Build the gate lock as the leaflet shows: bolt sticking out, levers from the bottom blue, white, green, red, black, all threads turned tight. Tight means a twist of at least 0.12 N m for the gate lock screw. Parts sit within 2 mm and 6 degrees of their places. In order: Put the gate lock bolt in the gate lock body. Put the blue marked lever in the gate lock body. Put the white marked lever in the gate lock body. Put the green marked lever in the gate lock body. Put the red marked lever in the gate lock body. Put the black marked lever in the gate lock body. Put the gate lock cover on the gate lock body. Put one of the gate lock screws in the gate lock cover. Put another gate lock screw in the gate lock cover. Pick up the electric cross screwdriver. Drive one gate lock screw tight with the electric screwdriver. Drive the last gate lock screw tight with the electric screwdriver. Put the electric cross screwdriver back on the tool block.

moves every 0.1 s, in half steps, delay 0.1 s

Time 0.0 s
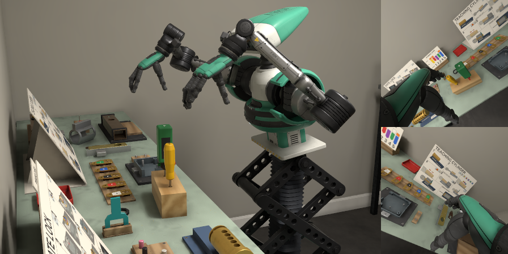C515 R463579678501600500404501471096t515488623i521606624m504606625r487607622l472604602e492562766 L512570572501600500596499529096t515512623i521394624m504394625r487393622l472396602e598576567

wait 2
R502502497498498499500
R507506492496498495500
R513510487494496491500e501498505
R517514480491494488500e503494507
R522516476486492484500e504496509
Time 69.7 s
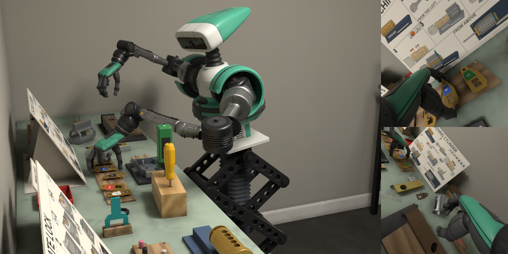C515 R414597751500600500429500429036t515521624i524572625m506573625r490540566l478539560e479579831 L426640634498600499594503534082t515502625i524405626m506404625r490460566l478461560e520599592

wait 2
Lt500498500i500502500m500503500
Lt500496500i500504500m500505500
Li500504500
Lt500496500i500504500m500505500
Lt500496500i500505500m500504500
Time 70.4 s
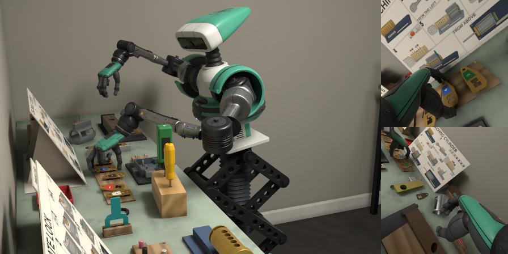C515 R414597751500600500429500429036t515521624i524572625m506573625r490540566l478539560e479579831 L426640634498600499594503534075t515498625i524408625m506409625r490460566l478461560e520599592

Lt500499500i500504500
Lt500497500i500501500m500501500
Lt500491501i500502501m500503500r500500497l500500498
L500498500t500487500i499504500m500504499l501500497
L500490500t500489500r500500497
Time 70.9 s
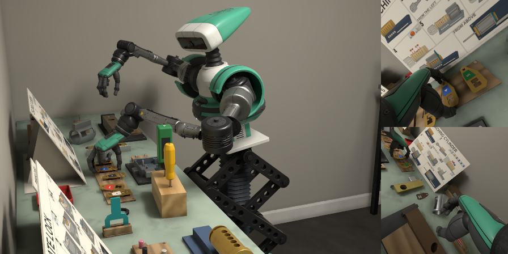C515 R414597751500600500429500429036t515521624i524572625m506573625r490540566l478539560e479579831 L426640634498600499594503534071t515496625i524410626m506411625r490460565l478461559e520599592

L500476500500502500500t500490500i499507500m501505499r500500497l501499497
L502458501502504501500m501506500r500500497
L507446500500510500500l501500498
L519450501500522500500t501490500r500500497l500500498
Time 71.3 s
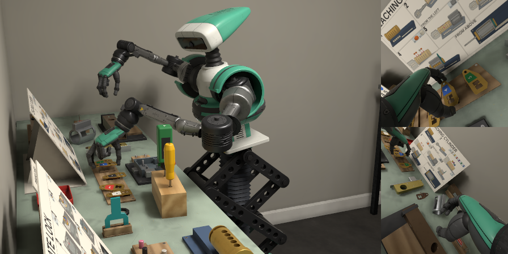C515 R413597751500600500429500429036t515521624i524572625m506573625r490540566l478539560e479579831 L426634634497600499595503532069t515496625i524411625m506411625r490460561l479460555e520597592

L529462500499536502500
L539478500501550503500r500499497l500500498e564474478
L547490498501558503500
L550496498501562503500t500489500l500499498
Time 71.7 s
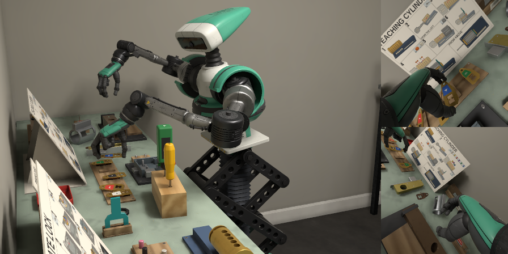C515 R414597751500600500429500429036t515521624i524572625m506573625r490540566l478539560e479579831 L432628634496600500600504506069t516496625i524411625m506412625r490460558l479460553e528593589

L549500500501564503500
L547500498501564503500r500499499
L547500498503564502500
L549500500503564502500
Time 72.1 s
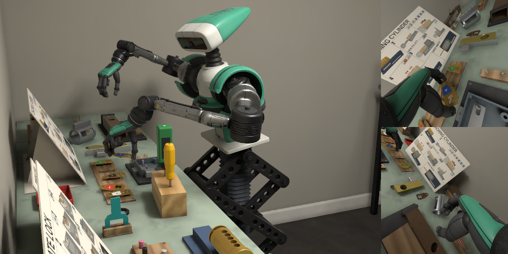C515 R414597751500600500429500429036t515521624i524572625m506573625r490540566l478539560e479579831 L442628634494600501593506463069t515496625i524411625m506412625r490459557l478459551e541589586

L549498500503564502500r499499499l500499499
L547500498502564501500
L547500498502564501500
L544502499503560499500
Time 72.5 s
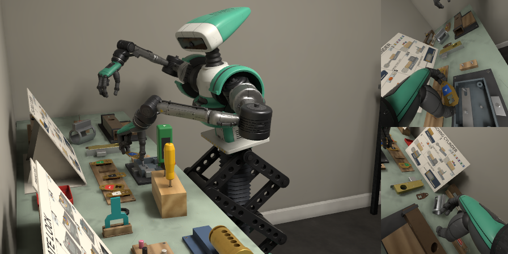C515 R414597751500600500429500429036t515521624i524572625m506573625r490540566l478539560e479579831 L452627634494600505568508427069t515496625i524411625m506412625r490458556l478458551e548587586

R500500500 L540506498503554499500
L530516499503542499500
L524524500503532499500
L514526500501518498500
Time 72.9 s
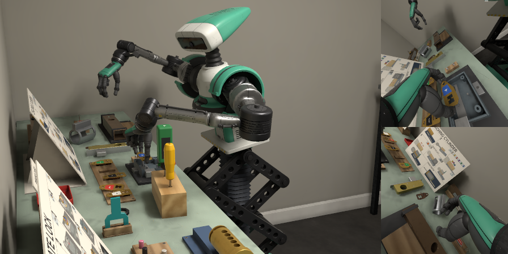C515 R414597751500600500429500429036t515521624i524572625m506573625r490540566l478539560e479579831 L459629634496600509540510409069t515496625i524411625m506412625r490458556l478458551e548588586

L506522502
L500512500
L500504500
hold
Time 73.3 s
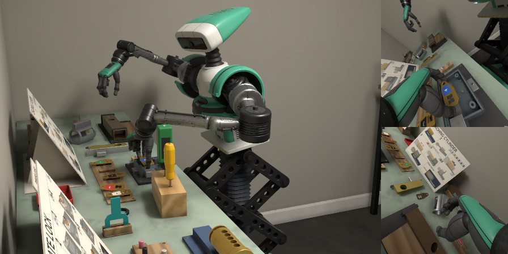C515 R414597751500600500429500429036t515521624i524572625m506573625r490540566l478539560e479579831 L460633634497600509535510407069t515496625i524411625m506412625r490458556l478458551e548589587

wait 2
L500502500499502497500
L497506501
L497508501499502497500
L500506500
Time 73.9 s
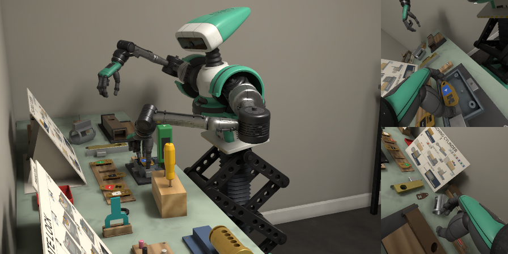C515 R414597751500600500429500429036t515521624i524572625m506573625r490540566l478539560e479579831 L460634634498600509534509406069t515496625i524411625m506412625r490458556l478458551e547590587

L502506501
L502506501
L500506500
L500506500
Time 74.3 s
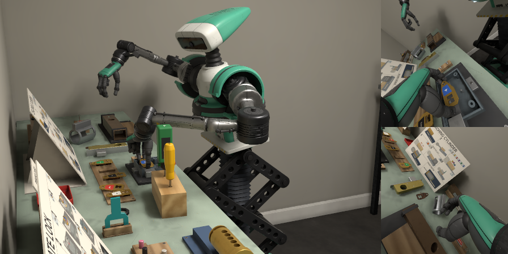C515 R414597751500600500429500429036t515521624i524572625m506573625r490540566l478539560e479579831 L460635634499600509534509406069t515496625i524411625m506412625r490458556l478458551e547590587

hold
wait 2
Lt500494500i499503500m501502500
L500498500t500499500i500500501m500500501
Lt500501500i500499500m500499500
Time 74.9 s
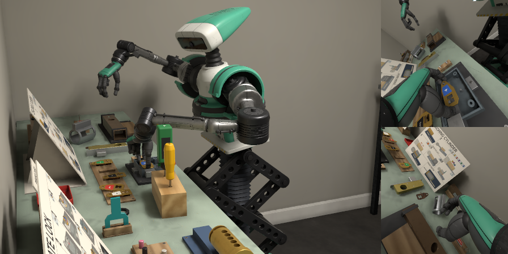C515 R414597751500600500429500429036t515521624i524572625m506573625r490540566l478539560e479579831 L460636634499600509534509406069t515496625i524411625m506412625r490458556l478458551e547590587

L501496498t500502500i500498500m500498500
L500486500t500502500i500498499m500497499
L499470497500498500500t500503500i500497500m500497500
L496448492500490500500t500505500i500496500m500494500r500500503l501501503
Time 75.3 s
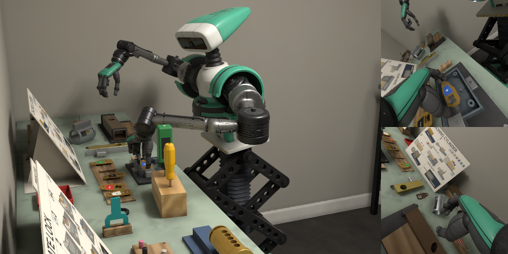C515 R414597751500600500429500429036t515521624i524572625m506573625r490540566l478539560e479579831 L460635634499600509534509406073t515498625i525409626m505410625r490458556l478458551e547590587

L489430480498478499500t500503500i499497500m501496500r500501503l500501503e507472497
L478424465498460499500r500502507l501502506e514470497
L468428451497446501500l500501504
L465438442497436501500l500500503
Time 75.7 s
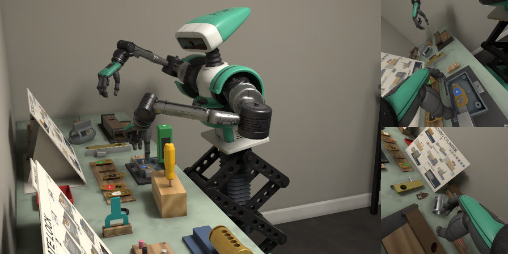C515 R414597751500600500429500429036t515521624i524572625m506573625r490540566l478539560e479579831 L458623630498600508547508412081t515502624i524405625m506405625r490459559l478459554e548586586

L467446436497432498500r500500502l500500502
L472468427497430498500r500500502
L477488421498432499500
L483514415498432499500r500500502l501500501
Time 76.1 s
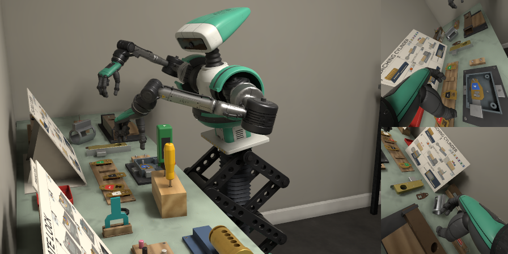C515 R414597751500600500429500429036t515521624i524572625m506573625r490540566l478539560e479579831 L451612617496600504581506442081t515502624i524405625m506405625r490460564l478460558e552583586

L487530409498432499500
L490540406498430499500
L490542406498430499500l500501501
L490546408499434497500
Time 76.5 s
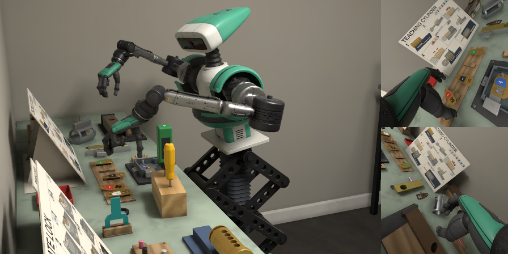C515 R414597751500600500429500429036t515521624i524572625m506573625r490540566l478539560e479579831 L448617599496600502599504486081t515502624i524405625m506405625r490460566l479460559e557582587

L490550416499438497500
L493558437499454497500
L496562461498470499500
L502564480498486496500
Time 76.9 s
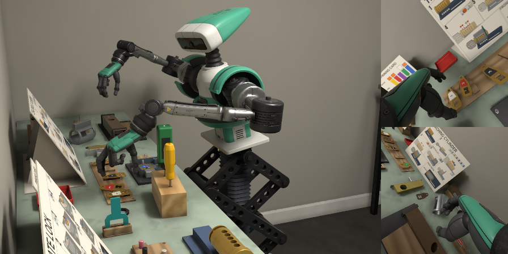C515 R414597751500600500429500429036t515521624i524572625m506573625r490540566l478539560e479579831 L446625583496600500596504527081t515502624i524405625m506405625r490460566l478461560e556583587

L503548488
L503526495500498500500
hold
L500504490501500498500
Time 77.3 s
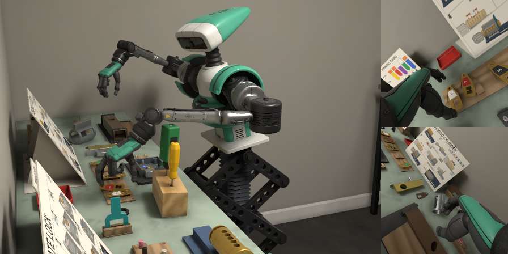C515 R414597753500600499429499429036t515521624i524572625m506573625r490540566l478539560e479579831 L445630581495600498594505533082t515502624i524405625m506405625r490460566l478461560e556584587

hold
hold
L501506491501502498500
hold
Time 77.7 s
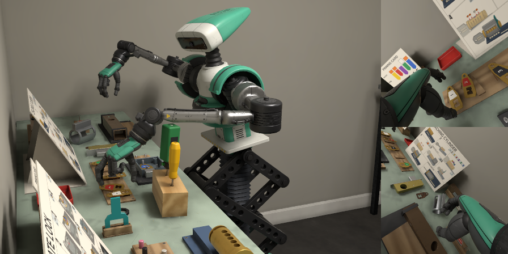C515 R414598752500600499429500429036t515521624i524572625m506573625r490540566l478539560e479579831 L445630581495600498594506533082t515502624i524405625m506405625r490460566l478461560e556584587

L498502492502500501500
L501496496
L502490497
L503486499
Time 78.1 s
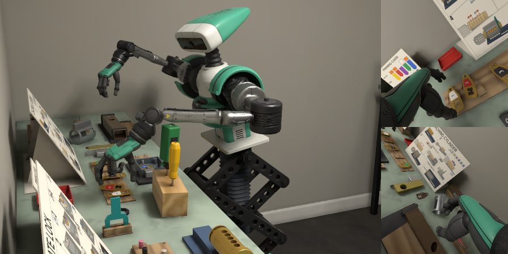C515 R413598752500600500429500429036t515521624i524572625m506573625r490540566l478539560e479579831 L445630580494600498594506533082t515502624i524405625m506405625r490460566l478461560e556584587

hold
hold
hold
hold
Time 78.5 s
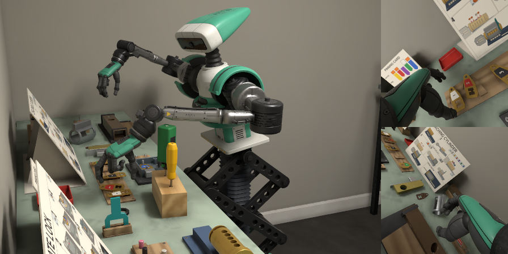C515 R414597751500600500429500429036t515521624i524572625m506573625r490540566l478539560e479579831 L445628580494600498594506533082t515502624i524405625m506405625r490460566l478461560e556583587

L501500498
L500496500
L499486504
L499472509
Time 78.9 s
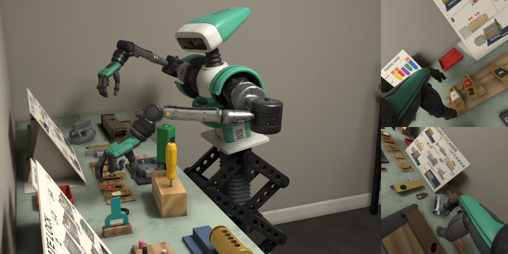C515 R413597751500600500429500429036t515521624i524572625m506573625r490540566l478539560e479579831 L445627580494600498594506533082t515502624i524405625m506405625r490460566l478461560e556583587

L495456514
L493442517
L492432519
L496424517
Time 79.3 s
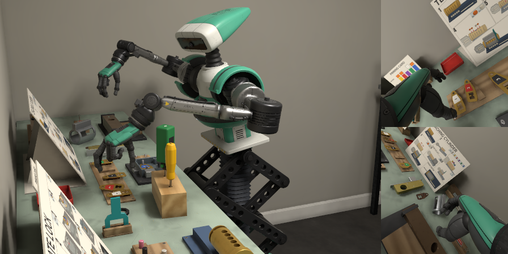C515 R414597751500600500429500429036t515521624i524572625m506573625r490540566l478539560e479579831 L444618583494600498594506533082t515502624i524405625m506405625r490460566l478461560e555583587

L498410511
L501400503
L500394500
L500394500
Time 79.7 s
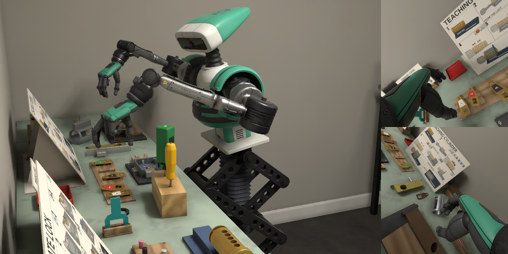C515 R414597751500600500429500429036t515521624i524572625m506573625r490540566l478539560e479579831 L444600585494600499594506533081t515502624i524405625m506405625r490460566l478461560e550582586

L500396500
L500404500e458480500
L500420500e460478502
L502440501
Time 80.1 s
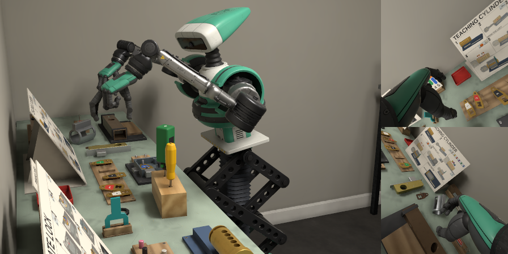C515 R413597751500600500429500429036t515521624i524572625m506573625r490540566l478539560e479579831 L443580585494600499594506533081t515502624i524405625m506405625r490460566l478461560e541580586

L500462500
L500476500
hold
L500498500
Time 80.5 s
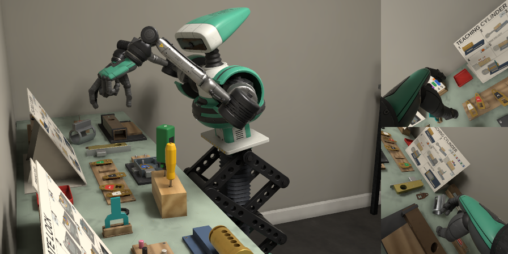C515 R413597751500600500429500429036t515521624i524572625m506573625r490540566l478539560e479579831 L443572585494600499594506533081t515502624i524405625m506405625r490460566l478461560e536577586

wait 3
Ri500501500
Rt500494502i499508502m499492496
Rt500483502i496519502m499478482
Rt500473500i494526500m499474465
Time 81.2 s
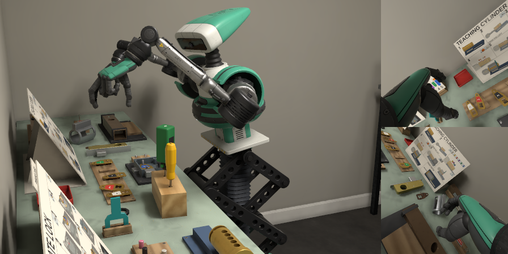C515 R414597751500600500429500429038t515520625i524574626m506571625r490540566l478539560e479579831 L443572585494600499594506533081t515502624i524405625m506405625r490460566l478461560e536577586

Rt500473497i493523497m500481458
Ri496515496m500492472
Ri497507498m501499486
Rm501499494
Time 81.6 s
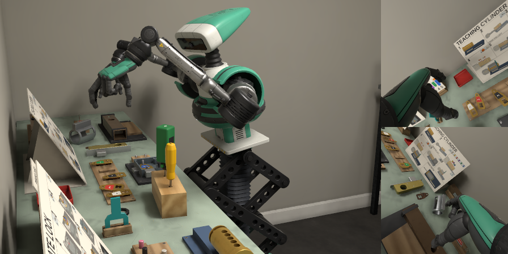C515 R414597751500600500429500429068t515491624i517603625m505544581r490540566l478539560e479579831 L443572585494600499594506533081t515502624i524405625m506405625r490460566l478461560e536577586

Rm501500495
hold
Rm500500499 B500501503
B499504513
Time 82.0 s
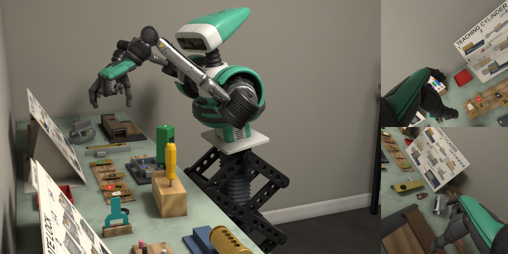C515 R414597751500600500429500429072t515488623i515605624m506544574r490540566l478539560e479579831 L443572585494600499594506533081t515502624i524405625m506405625r490460566l478461560e536577586

B498509529
B496513545
B495517558
B494520569
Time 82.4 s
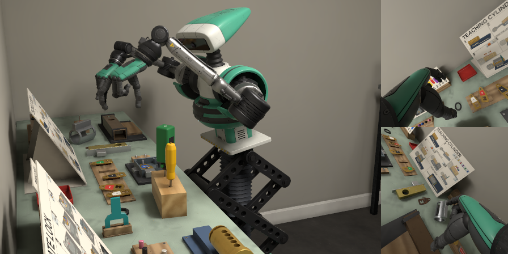C515 R413598740501600499434500425072t515488623i515606624m506544574r490540566l478539560e472579824 L454572576495600498592506540081t515502624i524405625m506405625r490460566l478461560e547577584

B494522575
B494522577
B494521574
B494520568
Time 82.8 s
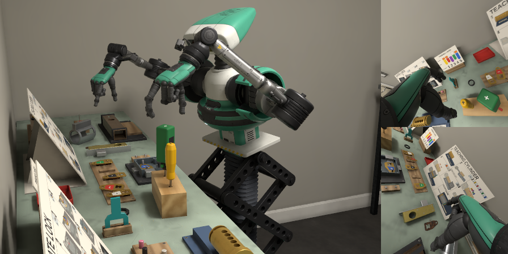C515 R416597707500600500451500413072t515488623i515606624m506544574r490540566l478539560e458579802 L489572555495600498582506557081t515502624i524405625m506405625r490460566l478461560e578577581

B495517558
B497513544
B498508528
hold
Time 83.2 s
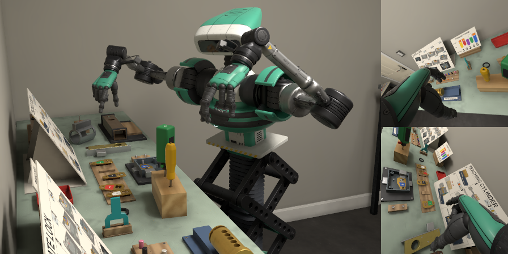C515 R424597681500600500466500406072t515488623i515606624m506544574r490540566l478539560e449579782 L522572543495600497571506570081t515502624i524405625m506405625r490460566l478461560e604577584

hold
hold
hold
hold
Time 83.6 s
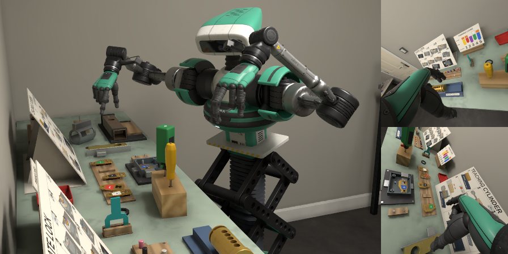C515 R425597679500600500468500405072t515488623i515606624m506544574r490540566l478539560e448579779 L525572542495600496570506571081t515502624i524405625m506405625r490460566l478461560e607577584

hold
hold
hold
hold
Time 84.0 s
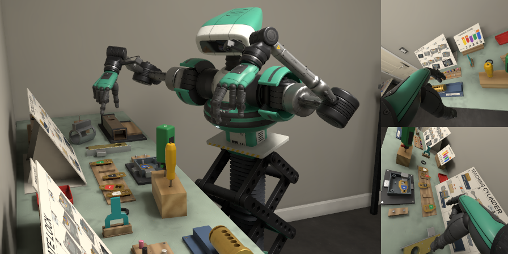C515 R425597678500600500468500405072t515488623i515606624m506544574r490540566l478539560e448579779 L525572542495600497570506571081t515502624i524405625m506405625r490460566l478461560e607577584

hold
hold
R503502489500498500500t500509502i500489502
R507506475500494500500t500515501i499484500
R511512450500490500500t501515499i500484496
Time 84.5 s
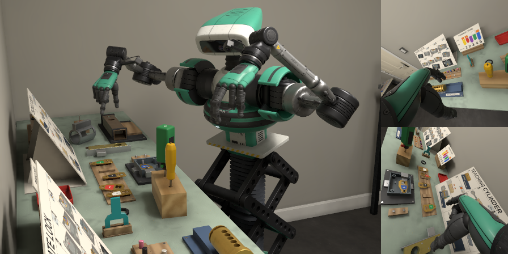C515 R425597678500600500468500405069t515489623i515603624m506544574r490540566l478539560e448579779 L525572542495600497570506571081t515502624i524405625m506405625r490460566l478461560e607577584

R517518428500486500500t500511495i500488489
R521524408500482500500t500509490i501488484
R525526397500480500500t501511484i500496492
R524526392498478501500t500505491i501496493
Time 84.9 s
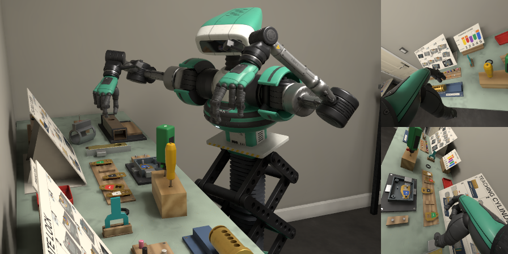C515 R428601665501600500477500403040t515507620i515582615m506544574r490540566l478539560e441576770 L525572542495600496570506571081t515502624i524405625m506405625r490460566l478461560e607577584

R526526391498478501500t500505492
R524526392498478501500t499501500i500498499e468482406
R524526392498478501500t500506499i500495499m500500497r500501498l501501498
R524526392498478501500t500501500i500499500m500500499r501500500l501500500
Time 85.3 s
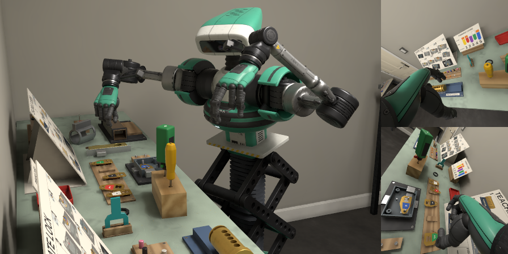C515 R433607644501600501492501400031t516515608i516578608m506544574r490540566l478539560e433573751 L525572542495600496570506571081t515502624i524405625m506405625r490460566l478461560e607577584

R526528391498480501500t501504498i501496498m500500499r500500499l501500499
R524526392498480501500t501498498i500503500m500500502r500500501l500500501
R524526392498478501500
R524526392498478501500t500498499m500500501l500500501e510506391
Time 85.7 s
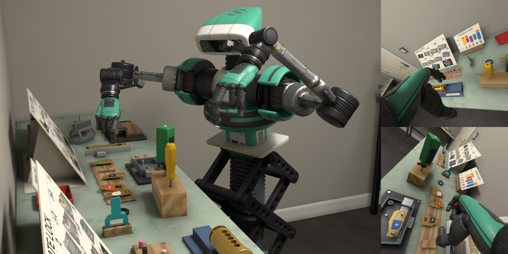C515 R438612622501600501507501400026t516518608i516575607m506544573r490540565l479539559e430572729 L525572542495600496570506571081t515502624i524405625m506405625r490460566l478461560e607577584

R526526391498478501500e519506391
R524526392497480502500
R524526395497480502500
R521530406498482501500
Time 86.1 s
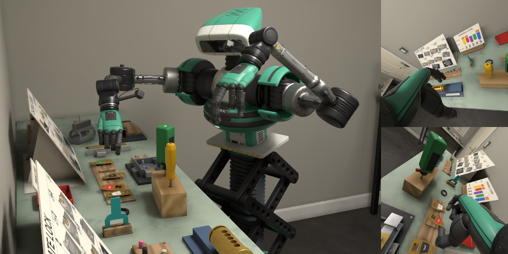C515 R444618600500600501522501402030t516516607i516578608m506544574r490540566l479539560e433574707 L525572542495600496570506571081t515502624i524405625m506405625r490460566l478461560e607577584

R517536419498484501500
R512548447498490501500
R505552472498494501500
R498544492
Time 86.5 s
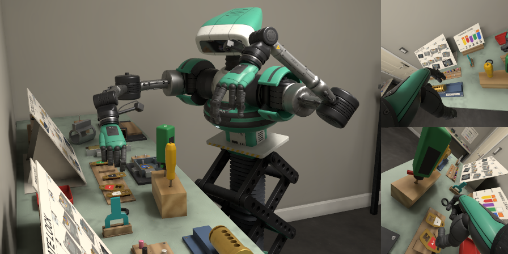C515 R448625584500600501533501405030t516516607i516578608m506544574r490540566l479539560e441580690 L525572542495600497570506571081t515502624i524405625m506405625r490460566l478461560e607577584

R497528499
R498514501
R500504500
hold
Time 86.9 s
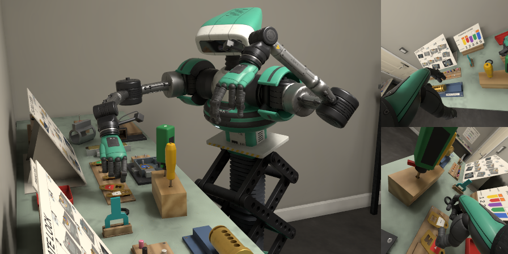C515 R448632583500600500534500406030t516516607i516578608m506544574r490540566l479539560e442583689 L525572542495600497570506571081t515502624i524405625m506405625r490460566l478461560e607577584

hold
hold
R500508500497500499500e497498504
R499518498
R498532497495498498500
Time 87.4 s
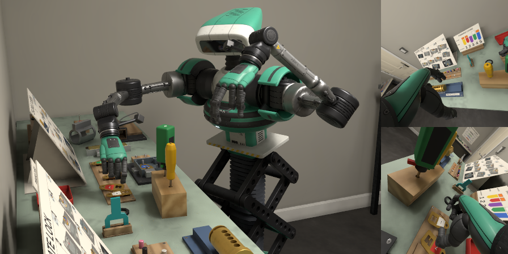C515 R448633583500600499533499406030t516516607i516578608m506544574r490540566l479539560e442583689 L525572542495600497570506571081t515502624i524405625m506405625r490460566l478461560e607577584

R500542496495498498500
R500542496495498498500
R501532497
R500522500
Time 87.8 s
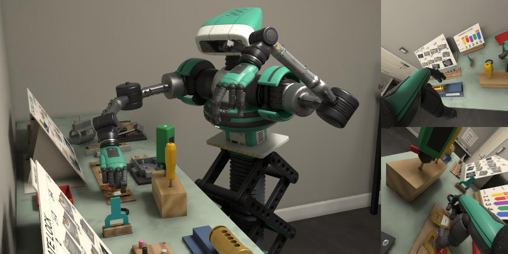C515 R447641582501600496535496406030t516516607i516578608m506544574r490540566l479539560e442587689 L525572542495600497570506571081t515502624i524405625m506405625r490460566l478461560e607577584

R500514500
R500508500
hold
hold
